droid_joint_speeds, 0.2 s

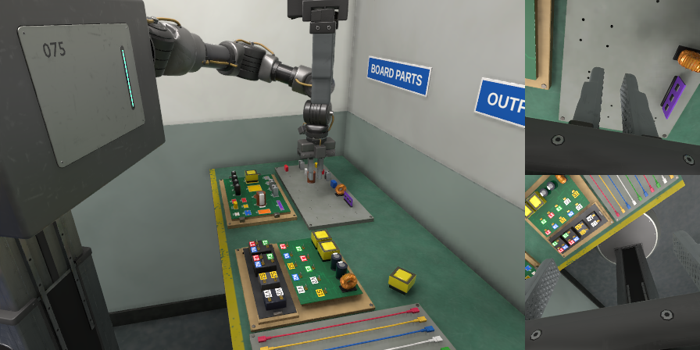R joints 151 -7 -132 96 -30 54 -159, 457 8 488, 0 0 -100, 0 -100 0, 110. L joints 60 72 -76 86 -74 -8 35, 423 574 98, 0 -1 -100, 92 39 -1, 18. Torso joints 841. Base. Camera 473 -439 564, -20 89 -42, 98 20 -3

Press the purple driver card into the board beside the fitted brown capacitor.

[-0.02, -0.01, -0.01, -0.02, 0.00, 0.01, -0.01, 0.00, 0.41, -0.65, -0.19, -1.12, -0.13, 0.09, -0.44, 0.84, 0.002, 0.000, 0.000, 0.00]
